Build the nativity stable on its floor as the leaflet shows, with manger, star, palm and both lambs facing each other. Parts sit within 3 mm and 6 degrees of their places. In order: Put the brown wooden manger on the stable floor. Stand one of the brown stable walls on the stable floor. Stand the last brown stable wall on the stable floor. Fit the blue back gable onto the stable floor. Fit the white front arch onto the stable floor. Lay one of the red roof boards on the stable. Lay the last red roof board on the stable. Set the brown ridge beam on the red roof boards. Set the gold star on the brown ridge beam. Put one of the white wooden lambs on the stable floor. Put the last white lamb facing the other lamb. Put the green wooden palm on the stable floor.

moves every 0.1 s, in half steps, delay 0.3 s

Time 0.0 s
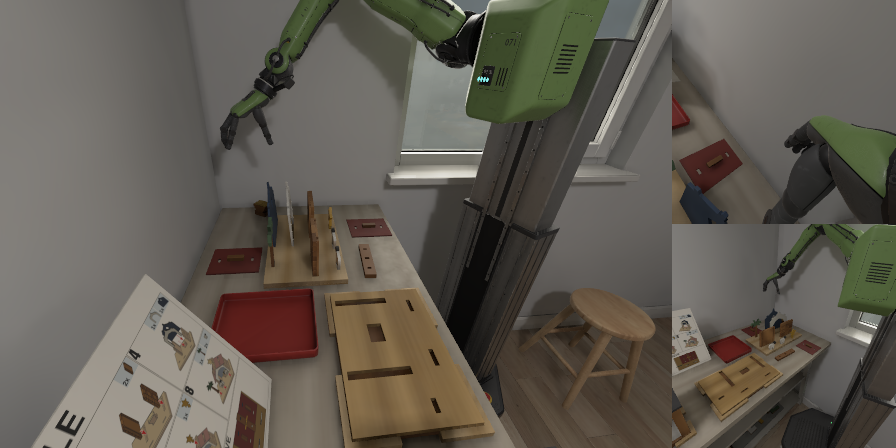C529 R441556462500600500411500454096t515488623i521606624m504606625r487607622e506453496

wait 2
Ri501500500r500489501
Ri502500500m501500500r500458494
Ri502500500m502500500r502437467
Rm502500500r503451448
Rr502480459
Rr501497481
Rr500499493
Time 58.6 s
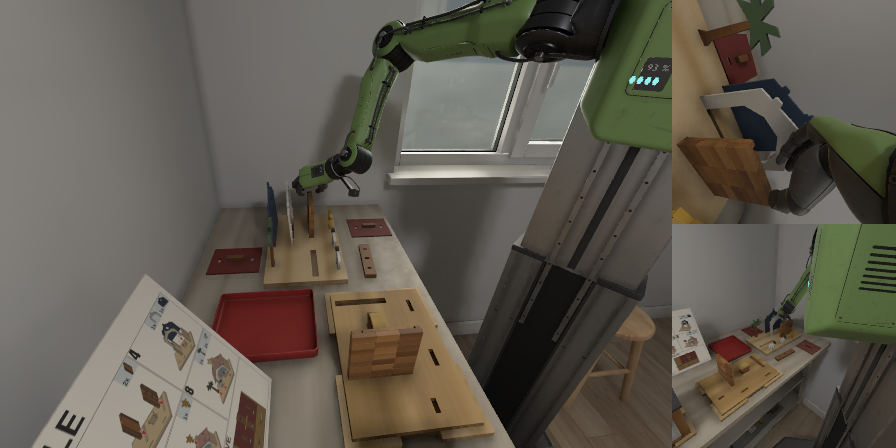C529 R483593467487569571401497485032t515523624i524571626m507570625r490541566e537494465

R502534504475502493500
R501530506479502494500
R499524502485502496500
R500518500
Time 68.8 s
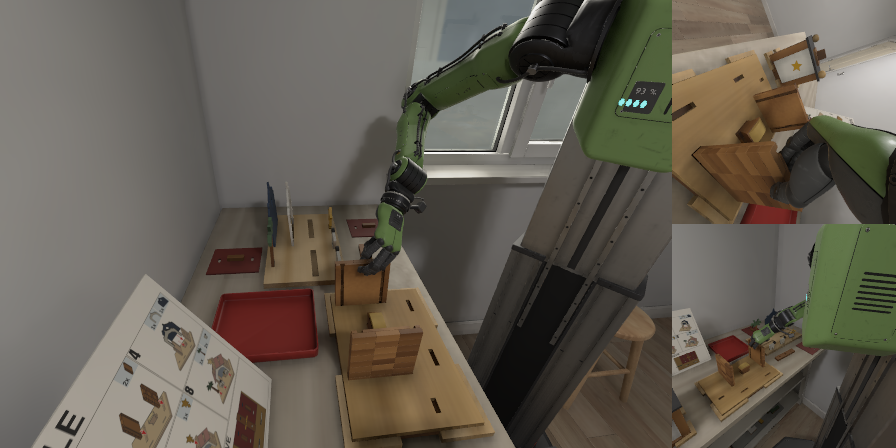C529 R520599382442581494509500400012t515531625i524558626m507559626r490542559e560525471

R508506499501500506500
hold
hold
R500500500
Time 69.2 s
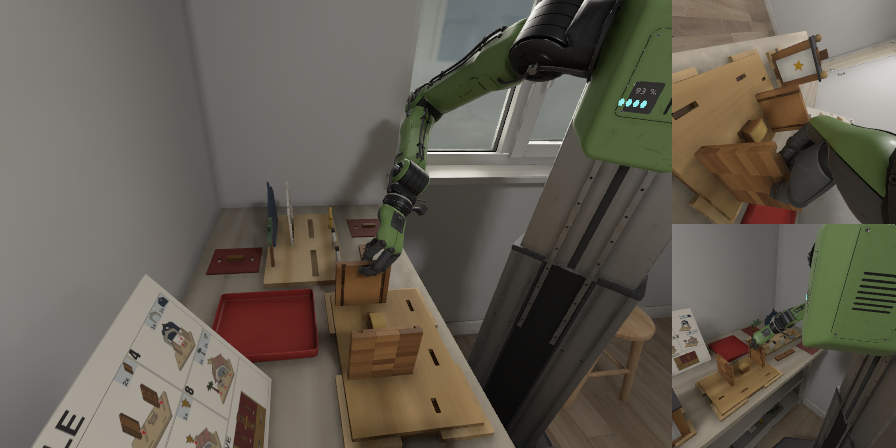C529 R521600382439579495509501400012t515531625i524558626m507559626r490542559e565529471

hold
hold
hold
R503500500
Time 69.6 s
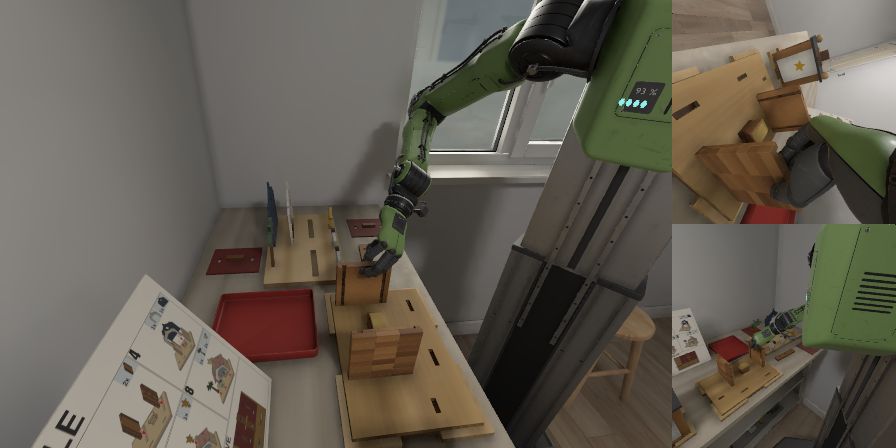C529 R521600382439579495509500400012t515531625i524558626m507559626r490542559e566530471

R503502500500500503500
R502504501
R500504503
R500502503500500500500
hold
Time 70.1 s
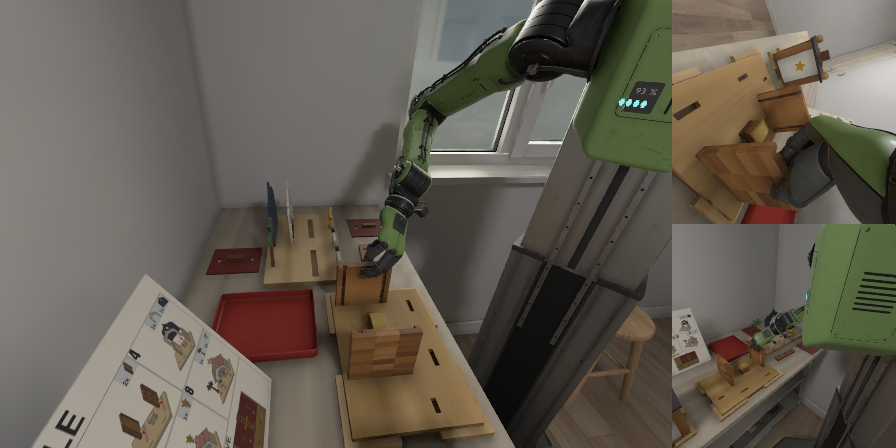C529 R521601382438578495509501400012t515531625i524558626m507559626r490542559e567531471

R500500500
hold
Rt501506498i499497499
Rt500502500i500499500m500499500
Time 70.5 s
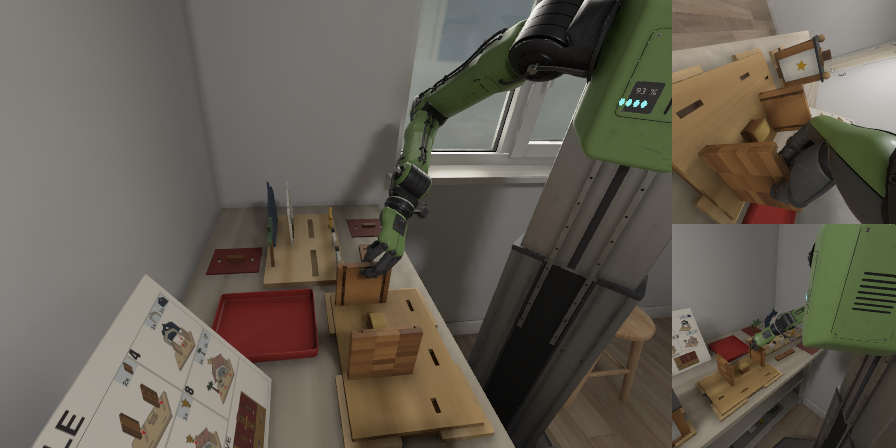C529 R521601382438578495509501400013t515530625i525558626m507559626r490542559e567531471

Rt500499500i500501500m500501500
Rt500498500i500502500m500502500
Rt500497500i500504500m500504500
Rt500496500i500504500m500505500
Rt500494500i500509500m500508500r500499503
Rt500498499m500506499r500499505
Rr500499505
Ri499501500r500500504
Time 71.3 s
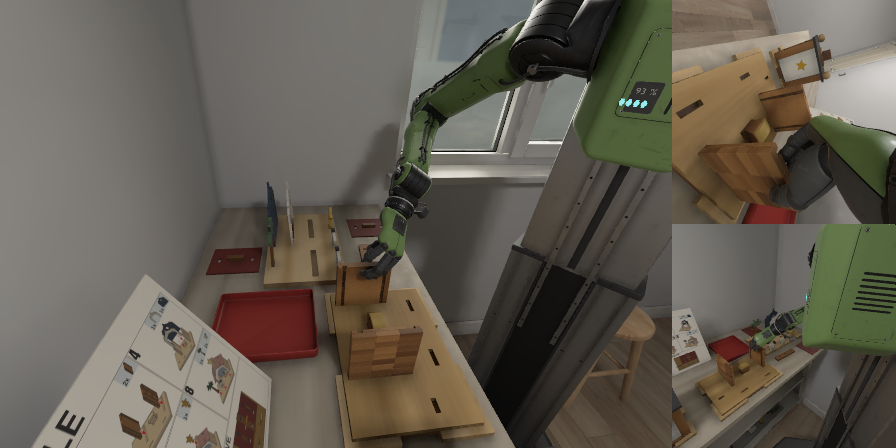C529 R521601382438578495509501400022t515526625i524562626m507564626r490541559e567531471

R500500500r500500502
hold
hold
R500486497501500496500t500502500i500498500m499499500
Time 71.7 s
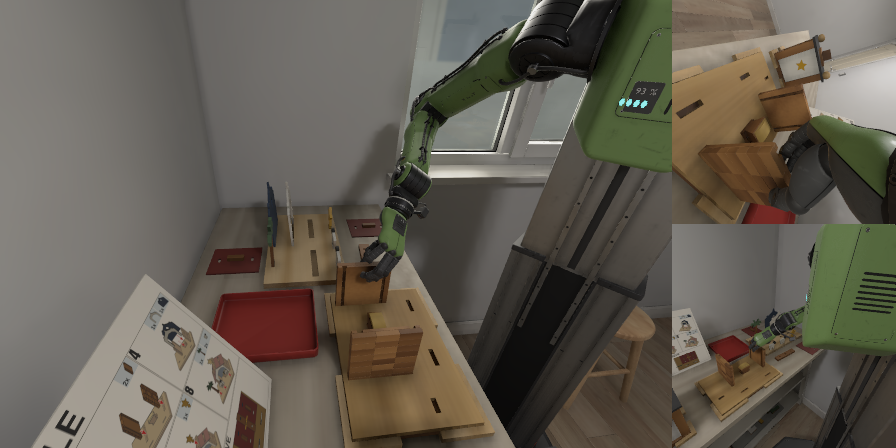C529 R521601382438578495509501400028t515525624i524568626m507569625r490540566e567531471

R501472496503502493500t500505499i500496499m499497499r500500498
R509460495508504491500t500501500i500498500m500499500r500500501
R518452494510506490500t500504499i500497499m500498499r500500499
R520454498510506488500t500499501i500501501m500500501r500500501
R512464502510508485500i500502500
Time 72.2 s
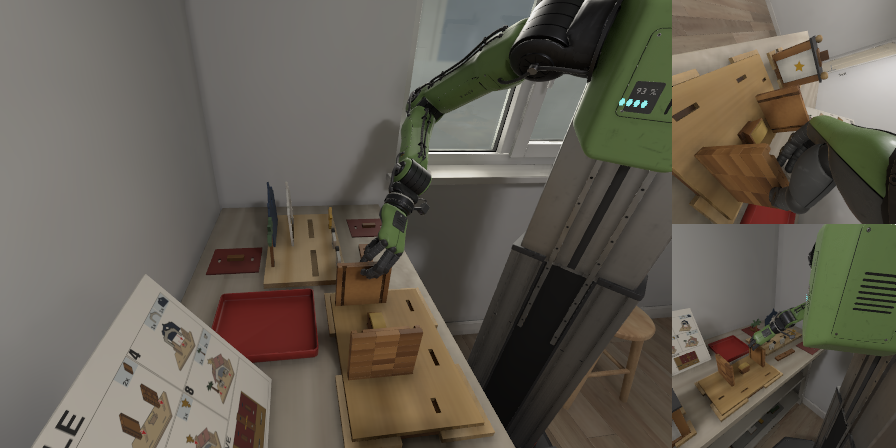C529 R521598382441581497508502400023t515528624i524566625m506567625r490540565e559524471

R474482510509512492500r500500501
R434498521512520502500
R412504532511524512500
R407504538509526518500
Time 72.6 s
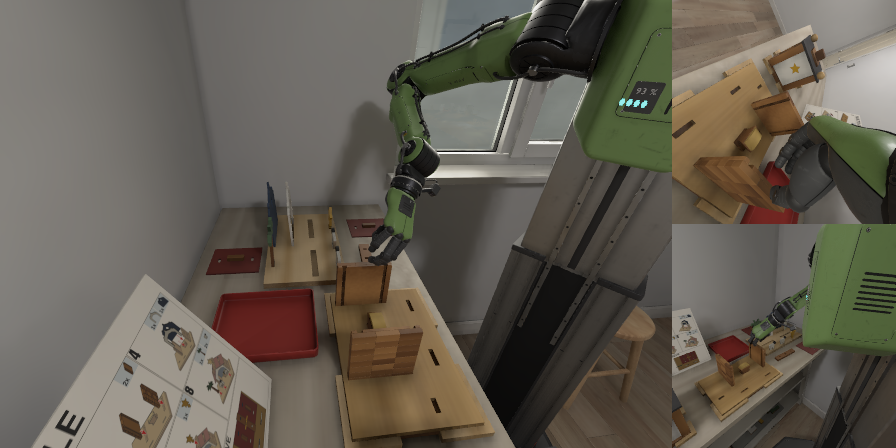C529 R524589382449586506504509400024t515527625i524566625m506567626r490540566e543510467

R406502542508528519500
R407500548509528520500
R408496549510530519500
R410494551509530518500
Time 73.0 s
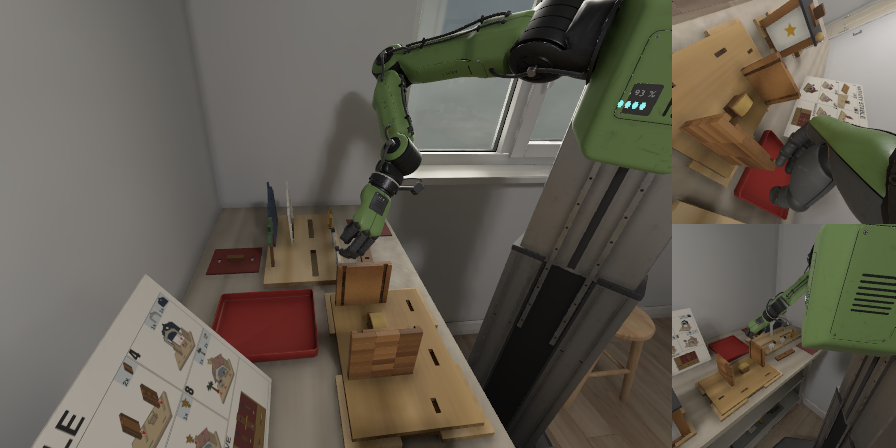C529 R505590389444580522484516403025t515527625i524567625m506567626r490540566e539508465

R413492556509530518500
R418490560509532518500
R425486560507532516500
R431484563506532515500
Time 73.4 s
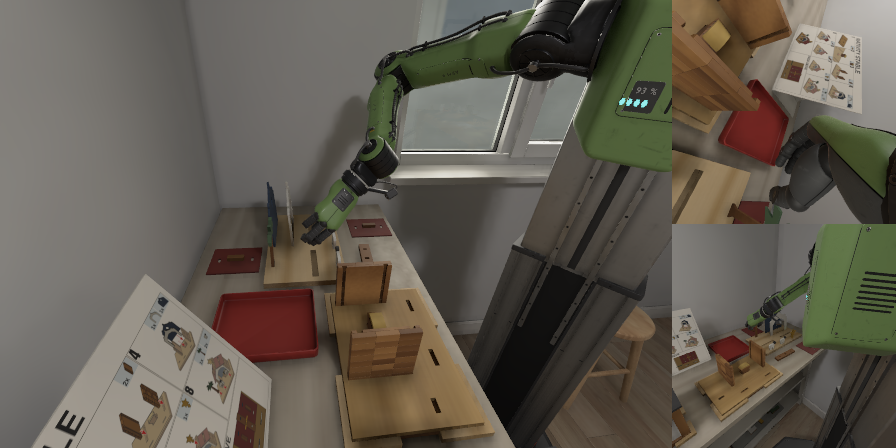C529 R485588401441570540461518410025t515527625i524567625m506567626r490540566e539511465

R433484564506534515500
R437484565507534513500
R446482567507534513500
R452480569506534512500
